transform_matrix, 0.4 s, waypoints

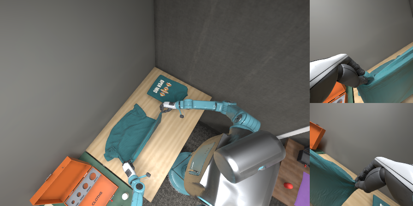R 495 -192 264, 30 36 -89, 93 12 36, 0, tips 13 35 125, 21 47 124, 6 52 125. L 479 250 265, 32 -34 -89, -93 6 -36, 0, tips 15 -40 125, 22 -51 126, 4 -45 125. Base. Camera 279 205 1385, 25 -34 -91, -83 -55 -2
right matrix: -0.236 0.926 0.295 0.495 0.927 0.123 0.355 -0.192 0.293 0.358 -0.887 0.264; gripper: 0.000; thumb: 0.013 0.035 0.125; index: 0.021 0.047 0.124; middle: 0.006 0.052 0.125
left matrix: -0.172 -0.932 0.318 0.479 -0.940 0.059 -0.336 0.250 0.295 -0.357 -0.887 0.265; gripper: 0.000; thumb: 0.015 -0.040 0.125; index: 0.022 -0.051 0.126; middle: 0.004 -0.045 0.125
base: 0.000 0.000 0.000

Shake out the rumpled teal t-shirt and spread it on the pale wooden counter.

right matrix: -0.235 0.940 0.248 0.440 0.925 0.138 0.354 -0.194 0.299 0.313 -0.902 0.213; thumb: 0.021 0.079 0.100; index: 0.018 0.021 0.109; middle: 0.005 0.037 0.117
left matrix: -0.175 -0.948 0.266 0.423 -0.937 0.077 -0.341 0.248 0.302 -0.309 -0.902 0.215; thumb: 0.021 -0.082 0.099; index: 0.018 -0.022 0.109; middle: 0.005 -0.033 0.117
